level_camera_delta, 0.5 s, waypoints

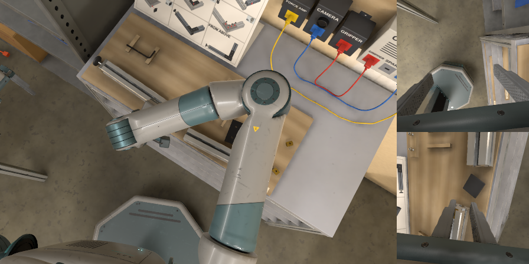R -88 970 293, 31 85 43, -49 53 -69, 30. L -480 827 257, 0 100 0, 56 0 83, 128. Base. Camera 1867, 1 97 24, 100 -1 0

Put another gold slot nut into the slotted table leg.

R463500526500500500500 L500500500 B500500500
